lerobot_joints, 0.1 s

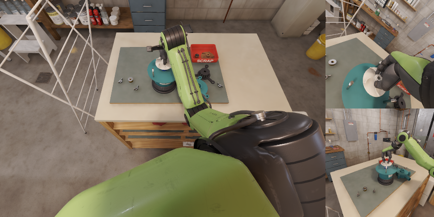R joints 27 11 108 -97 15, 581 -240 202, 3 -1 -100, 96 -29 3, 17, tips 14 26 124, 23 58 126, 6 59 125, -11 43 56. Torso joints 820. Base. Head -24 63. Camera 108 -26 694, 41 -18 -89, -40 -92 0
{"j1.pos": 26.7, "j2.pos": 10.7, "j3.pos": 107.5, "j4.pos": -96.6, "j5.pos": 15.4, "grip.pos": 18, "thumb_x.pos": 14.2, "thumb_y.pos": 26.0, "thumb_z.pos": 124.0, "index_x.pos": 23.4, "index_y.pos": 57.8, "index_z.pos": 125.6, "middle_x.pos": 5.7, "middle_y.pos": 59.1, "middle_z.pos": 125.0, "ring_x.pos": -10.8, "ring_y.pos": 42.9, "ring_z.pos": 56.0, "t1.pos": 819.5, "forward.pos": 0.0, "left.pos": 0.0, "turn_left.pos": 0.0, "pan.pos": -23.7, "tilt.pos": 63.1}

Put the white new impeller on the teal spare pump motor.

{"j1.pos": 26.1, "j2.pos": 10.7, "j3.pos": 107.2, "j4.pos": -95.7, "j5.pos": 15.5, "grip.pos": 2, "thumb_x.pos": 14.2, "thumb_y.pos": 40.0, "thumb_z.pos": 120.2, "index_x.pos": 22.2, "index_y.pos": 51.4, "index_z.pos": 123.4, "middle_x.pos": 5.6, "middle_y.pos": 51.9, "middle_z.pos": 121.9, "ring_x.pos": -10.8, "ring_y.pos": 42.9, "ring_z.pos": 55.9, "t1.pos": 819.5, "forward.pos": 0.0, "left.pos": 0.0, "turn_left.pos": 0.0, "pan.pos": -23.7, "tilt.pos": 63.1}
